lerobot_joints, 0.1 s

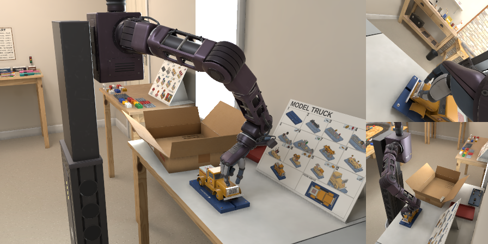R joints 74 64 -124 89 99 -76 -159, 283 -383 85, 0 0 -100, -100 0 0, 10, tips 12 23 105, 13 56 106, 5 36 63, -8 34 56, -18 33 50. Torso joints 806. Base. Camera -269 -1260 575, 39 88 -28, 91 -41 -1
{"j1.pos": 74.3, "j2.pos": 64.2, "j3.pos": -123.5, "j4.pos": 88.5, "j5.pos": 99.4, "j6.pos": -76.3, "j7.pos": -159.4, "grip.pos": 13, "thumb_x.pos": 12.4, "thumb_y.pos": 23.0, "thumb_z.pos": 104.7, "index_x.pos": 12.5, "index_y.pos": 55.8, "index_z.pos": 105.6, "middle_x.pos": 5.3, "middle_y.pos": 36.4, "middle_z.pos": 62.8, "ring_x.pos": -8.3, "ring_y.pos": 33.9, "ring_z.pos": 55.6, "little_x.pos": -18.0, "little_y.pos": 33.0, "little_z.pos": 50.4, "t1.pos": 805.9, "forward.pos": 0.0, "left.pos": 0.0, "turn_left.pos": 0.0}

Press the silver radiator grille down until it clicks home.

{"j1.pos": 79.2, "j2.pos": 67.8, "j3.pos": -123.9, "j4.pos": 93.1, "j5.pos": 99.8, "j6.pos": -80.1, "j7.pos": -157.3, "grip.pos": 45, "thumb_x.pos": 12.4, "thumb_y.pos": 0.0, "thumb_z.pos": 104.7, "index_x.pos": 12.5, "index_y.pos": 78.8, "index_z.pos": 105.6, "middle_x.pos": 5.2, "middle_y.pos": 36.4, "middle_z.pos": 63.1, "ring_x.pos": -8.5, "ring_y.pos": 33.9, "ring_z.pos": 56.2, "little_x.pos": -17.7, "little_y.pos": 33.1, "little_z.pos": 50.7, "t1.pos": 807.5, "forward.pos": 0.0, "left.pos": 0.0, "turn_left.pos": 0.0}
